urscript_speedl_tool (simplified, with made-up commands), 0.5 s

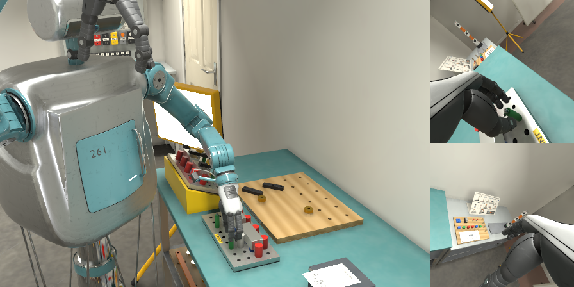R -141 106 597, 0 100 0, 84 0 -54, 96, tips 15 -12 123, 21 106 124, 4 106 125. L 34 697 1065, 2 100 -4, -33 5 94, 29, tips 16 -25 124, 24 -68 125, 6 -69 125. Base. Camera 767, -1 37 93, 100 2 0

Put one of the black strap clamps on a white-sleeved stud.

right: speedl(in_tool([0.000, 0.000, 0.000, 0.00, 0.00, 0.00]), a=5)
right: rq_move(0)
right: set_thumb([0.000, 0.000, 0.000])
right: set_index([0.000, 0.000, 0.000])
right: set_middle([0.000, 0.000, 0.000])
left: speedl(in_tool([-0.089, 0.089, -0.106, -0.02, -0.04, -0.86]), a=5)
left: rq_move(173)
left: set_thumb([0.000, 0.000, 0.000])
left: set_index([0.000, 0.000, 0.000])
left: set_middle([0.000, 0.000, 0.000])
set_base([0.000, 0.000, 0.000])
